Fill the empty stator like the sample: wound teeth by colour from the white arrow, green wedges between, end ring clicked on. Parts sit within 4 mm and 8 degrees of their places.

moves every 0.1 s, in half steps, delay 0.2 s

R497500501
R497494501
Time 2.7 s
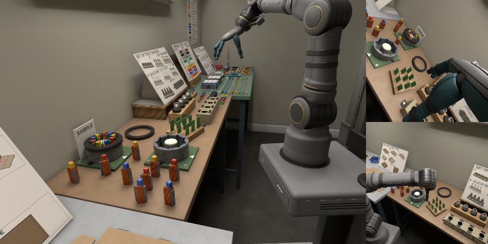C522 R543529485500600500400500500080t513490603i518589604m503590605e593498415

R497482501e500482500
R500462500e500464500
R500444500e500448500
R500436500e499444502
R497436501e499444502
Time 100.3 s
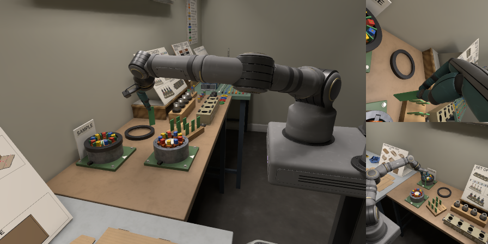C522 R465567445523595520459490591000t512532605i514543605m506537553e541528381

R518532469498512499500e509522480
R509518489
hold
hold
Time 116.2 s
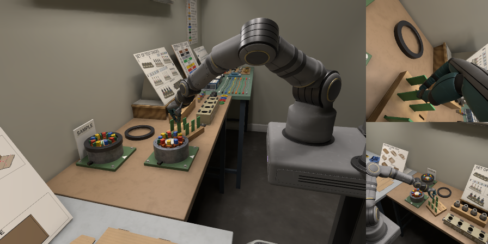C522 R488591477514595528426491567000t513533604i514544605m506536560e543511393

R485388494500498500500m500500497
R467392481500494500500
R429420458500490500500
R401452435500486500500m500500498
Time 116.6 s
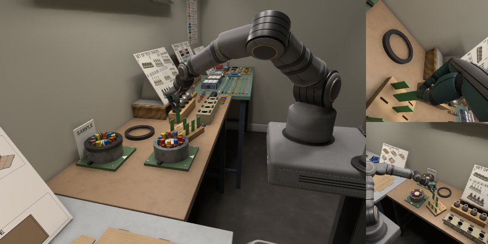C522 R486575476513595528426491567000t513533604i514544605m506536556e547507390

R399482403500484500500
R421494379500484500500
R468500358500486500500t501508497m500501499e534524427
R510500350500490500500e562516411
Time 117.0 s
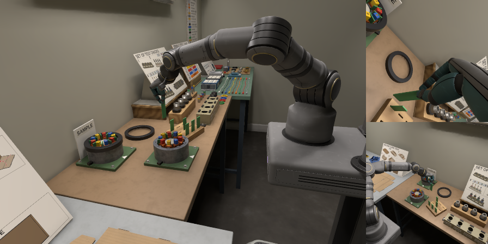C522 R472567465511595529421491561000t513533604i514544605m506537554e546510387

R539502351e581512406
R549504362498496499500e585512415
R541518394498496499500
R529532431
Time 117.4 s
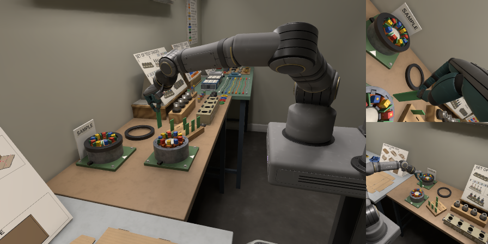C522 R472567440509595530418491556000t513533604i514544605m506537553e554514373

R517530468
hold
hold
R499500502
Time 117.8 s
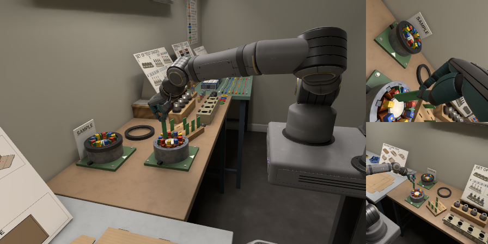C522 R477571428509595529417491555000t513533604i514544605m506537553e564516365

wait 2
R498512503505498503500
R498526503509498505500
R498540503
R501546503
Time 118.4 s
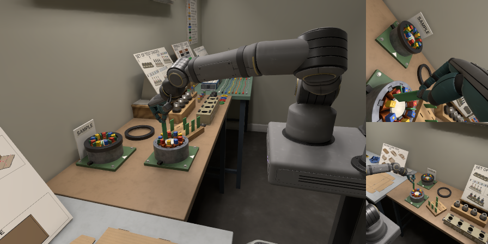C522 R477572428508595531417490554000t513533604i514544605m506537553e564517364

R501548503
R499552502
R499558502
R500564500
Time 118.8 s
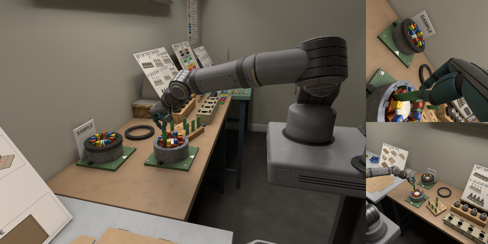C522 R477579428507594533417487554000t513533604i514544605m506537553e563520363

R500558500
R500546500
R499526502
hold
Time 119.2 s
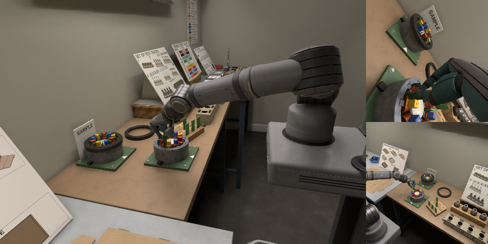C522 R476589428507594533417487554000t513533604i514544605m506537553e561524362

hold
hold
R500500500t501506498i501495498
R498500496t500502499i500498499
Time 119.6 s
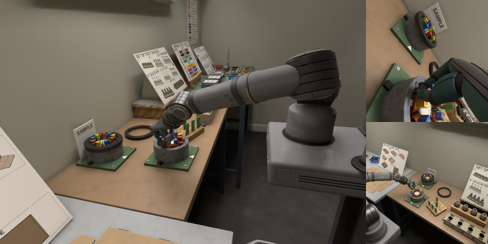C522 R476592428507594533417487554000t513533604i514544605m506537553e560525362

R496500495t500499500i500501500
R494498494t500499500i500501500
R495494492t501498500i500502500
R497486494t501498500i500502500
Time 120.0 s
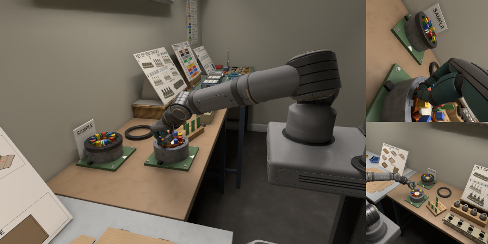C522 R476592427507594533417487554000t512532604i514545605m506538553e560526362

R500468493t500494500i499507500m500500501
R503450483500504500500t500489500i499513500m500499504e519494491
R511444453497514498500t500489500i499513500e532512477
R522448415494524499500m500498504e545530466
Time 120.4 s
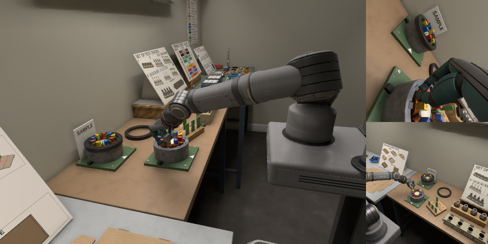C522 R475590425507594533417487554001t513529604i514547605m506538554e561526362

R529466380492526498500m500498503e553542462
R535482363494524499500m500500505e558538465
R535494358497516498500e555536470
R535500365
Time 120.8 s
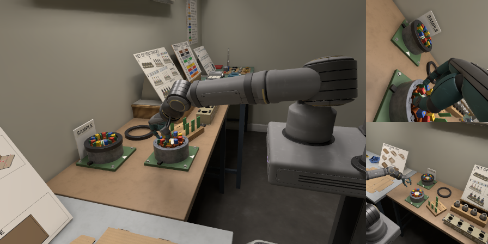C522 R478582414511595530422489562016t513519604i513560605m506535558e568529357

R528500389
R521500417
R511500453
hold
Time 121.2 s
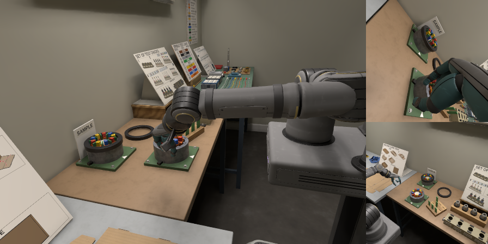C522 R484581389513595528427490568017t513518604i513560605m506536562e578534352

hold
hold
R499498502
hold
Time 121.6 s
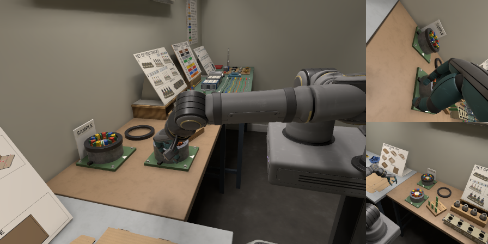C522 R485582384513595528427491568017t513518604i513560605m506536562e579535352

B501498500
B503492500
B507482500
B511472500
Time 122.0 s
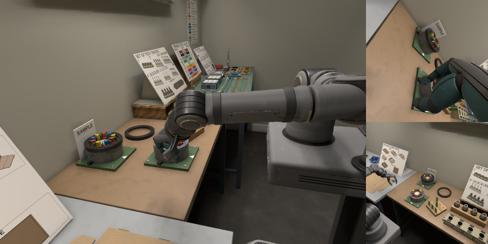C522 R485581384513595527427491568017t513518604i513560605m506536562e579534352

B515463500
B518455500
B521447500
B523441500
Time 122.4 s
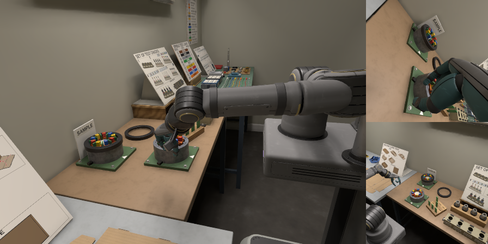C522 R485581395513595527427491568017t513518604i513560605m506536562e578534363

B524437500
B525435500
B526433500
B527432500
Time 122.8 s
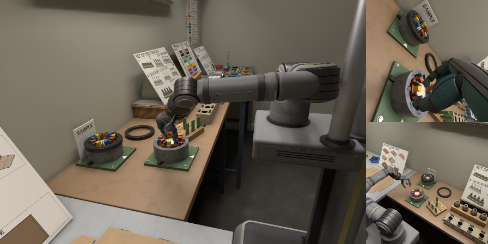C522 R483581420513595527427491568017t513518604i513560605m506536562e576534388

B526433500
B525437500
B523442499
B521447499
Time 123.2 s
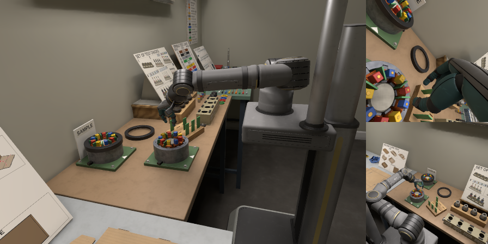C522 R481581454513595527427491568017t513518604i513560605m506536562e574534424

B518453500
B515461500
B511471500
B508481500
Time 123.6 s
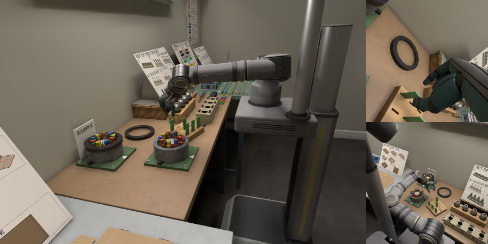C522 R480581474513595527427491568017t513518604i513560605m506536562e573535441

B504490500
hold
hold
hold
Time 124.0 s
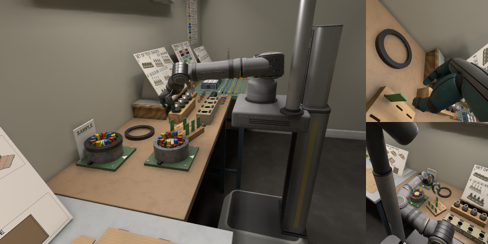C522 R479581484513595527427491568017t513518604i513560605m506536562e573534451

hold
hold
R501508503
R503520502498498499500
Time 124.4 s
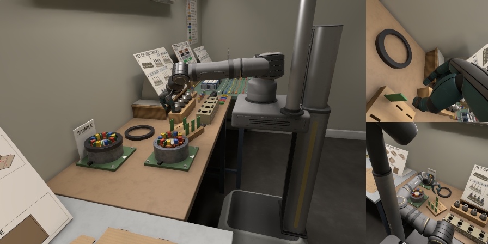C522 R479581483513595527427491568017t513518604i513560605m506536562e573534451

R503534502
R502540501
R501532503
hold
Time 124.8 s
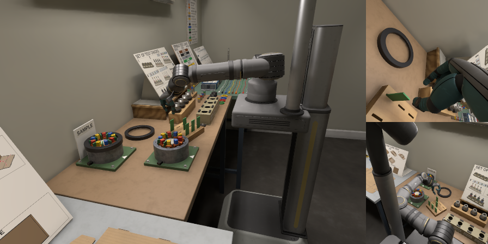C522 R480584483513595527426491567017t513518604i513560605m506536562e573535451

hold
hold
R499500502
hold
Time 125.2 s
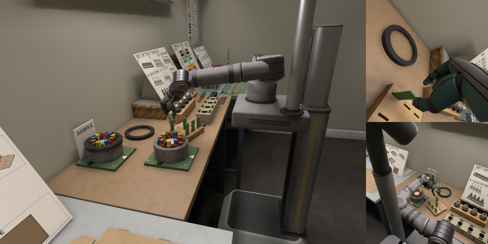C522 R480588484514595527426492567017t513518604i513560605m506536562e573537451

Re499490502
Re496464507
Re492440514
Re488426521
Re485426526
Rt500502500i500498500e483432529
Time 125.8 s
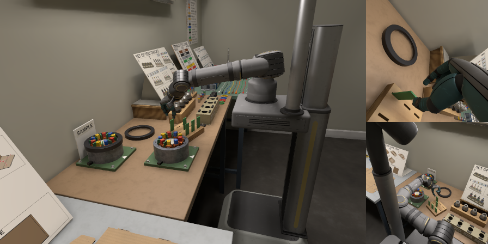C522 R480588484514595527426492567017t513518604i513560605m506536562e572532452

R499508497t500504500i500495500e484454523
R500516496502500501500e488480512
R500526496t500504500i500495500e492500502
R499528497i500495500
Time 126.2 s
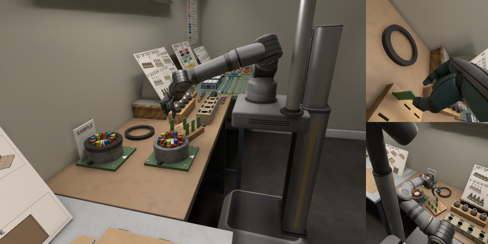C522 R480588483514595527426492567015t513519604i513559605m506536562e569521456

R500526500t500503500i500495500
R499518502t500503500i501495500
R499510502t500503500i501494500
Rt500503500i501495500
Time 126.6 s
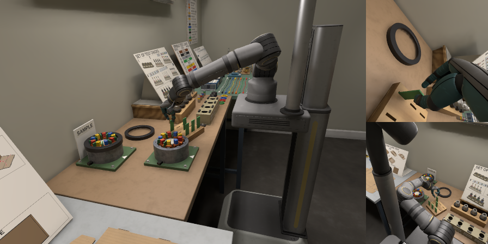C522 R480593483513595528426491567008t513523604i513553605m506536562e568521456

Rt500503500i501494500
Rt500504500i501494499
Ri500495499
Rt500504500
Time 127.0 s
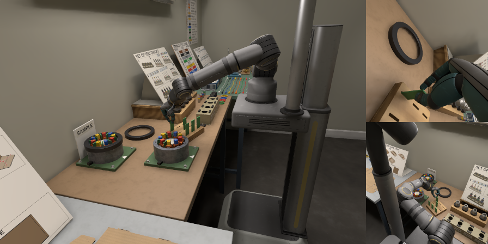C522 R480594483513595528427491567001t513527604i514546606m506536562e568522456

Rt500504500i499500500
Rt500504500
R501494503t500502499i501496499
R501488503t500505498i501491497m500500498
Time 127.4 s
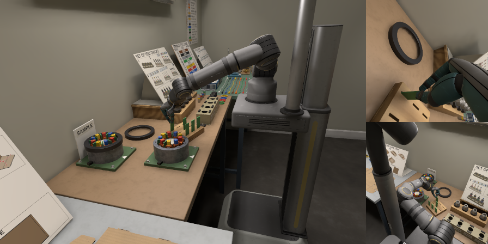C522 R480594483513595528426491567000t513530604i514544605m506536562e568522456

R501468503t501505498i502490496m500500497
R499448502t501508498
R499420502m500500497
R500400500500498500500i501493498m500500497
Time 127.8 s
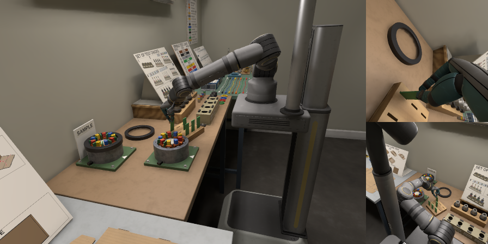C522 R480593482513595528426491567000t513530604i514542605m506536561e568521456

R498388487500490500500
R498388468500476500500i501491497m500500497
R494416439500456500500
R492450412500438500500
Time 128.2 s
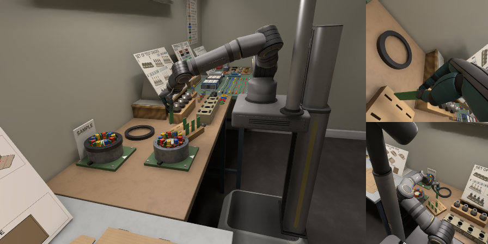C522 R480578482513595528425491566000t513532604i514543605m506536557e571514459

R494482385500426500500t501508497m500500498
R498494366500420500500e533482508
R510498353500426500500
R521500345500436500500i501493497m500501499
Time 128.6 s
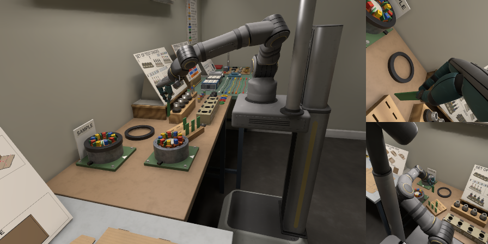C522 R478567469504595530409491540000t513531605i514542605m506536555e577507462

R532500347500450500500
R536502356498460499500
R531516388498472499500
R521532424498480499500i501495498
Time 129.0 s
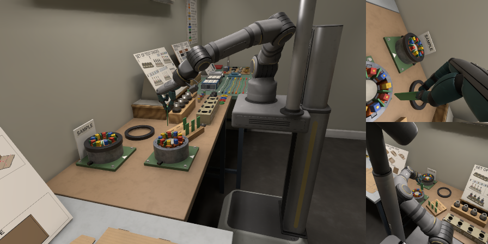C522 R480567444492595530400491503000t513530604i514540605m506537553e581506462

R511532462
hold
hold
hold
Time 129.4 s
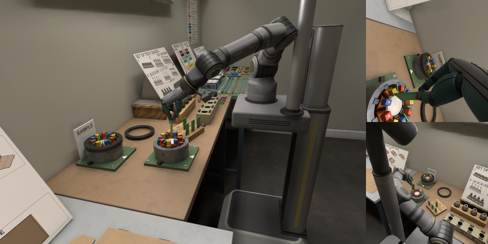C522 R485571428488595529401491489000t513529604i515540604m506537553e582509459

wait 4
R498498503
Rt502510497i501496499
hold
hold
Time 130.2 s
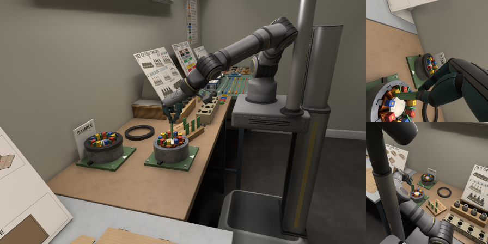C522 R485571427488595528401491489000t513529604i515540604m506537553e582510459

hold
hold
R496510500503506499500
R495522497505510496500
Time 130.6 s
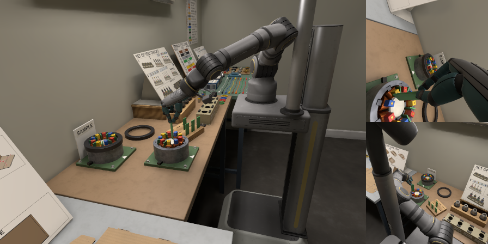C522 R485571427488595528401491489000t513531604i515542605m506537553e582509459

R495536497505510496500
R497544498
R499548502
R499550502
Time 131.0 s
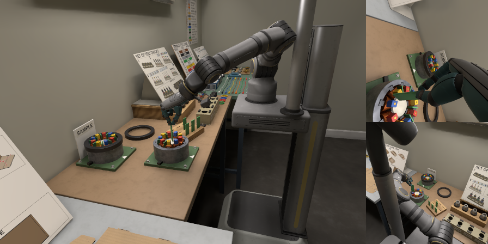C522 R484574427491595531401493493000t513531604i515542605m506537553e580513457

R500558500
R498564499
R500560500
R499548502
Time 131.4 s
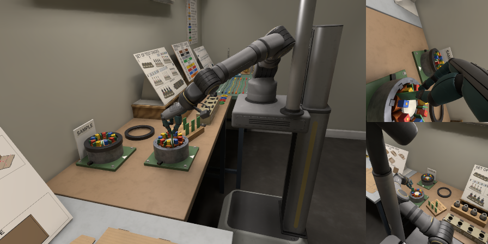C522 R484583426491595531400493493000t513531604i515542605m506537553e579517455

hold
R499512502
hold
R499500502
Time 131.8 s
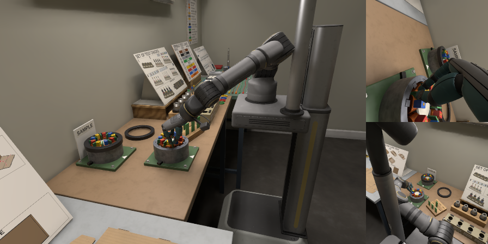C522 R484592426491595531400493493000t513531604i515542605m506537553e578521454

hold
hold
R500498500t501505499i500497499
R501498498t499500500i500501500
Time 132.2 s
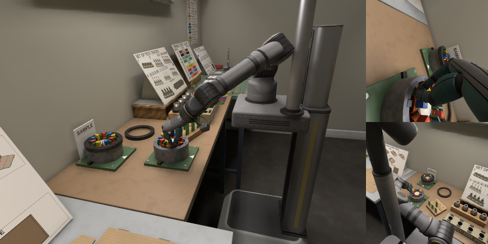C522 R484592426491595531400493493000t513531604i515542605m506537553e578521454

R501498494t500499500
R502498492t500498500i500502501
R502494492i500503501
R501486494500502500500t501498500i500504501
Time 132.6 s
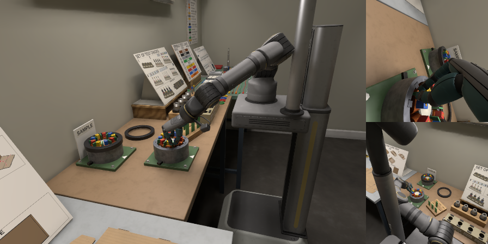C522 R484592425491595531400493493000t513529605i515542605m506537553e578522453

R499466502500504500500t500492499i498513500m500499503
R496448511499512502500t500491500i498514500m500499506
R489442538497530501500t499494500m500499507
R485450565497552501500t500498500m500500502
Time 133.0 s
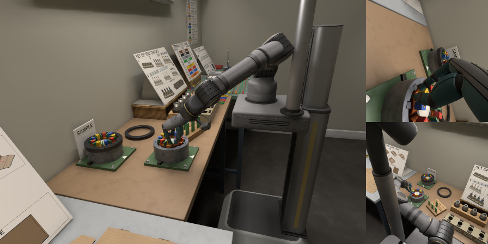C522 R484589424492595531400493495005t513524604i514548606m506537555e578521454

R486468599497568501500t500501500m500500502e486506501
R494484624499574502500m500500502
R510494645499564502500m499500503
R526498657499554502500
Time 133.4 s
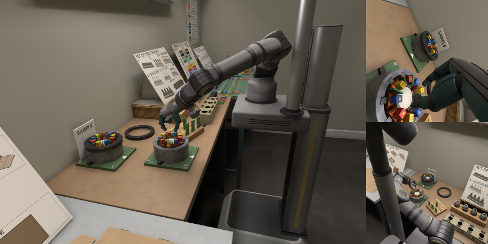C522 R483582435500595531403492523013t513521604i513557606m506536559e576519455

R536498663499544502500
R543500663502538501500
R542506657502534501500e526472511
R540514644502530501500e518482508
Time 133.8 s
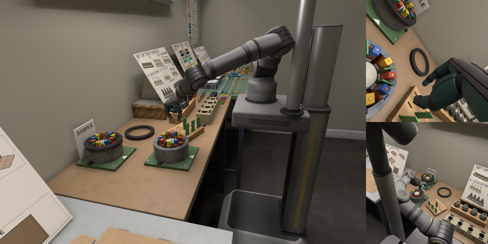C522 R487581461508596528415492552013t513521604i513558606m505536562e579516456

R530530611500524500500e504500500
R519544569e496512495
R508538533e493516491
Re494510494
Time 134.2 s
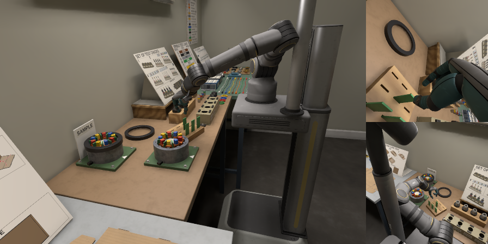C522 R494585484513596527426491566013t513521604i513558606m505536562e582512457

R500506504500502500500
hold
hold
hold
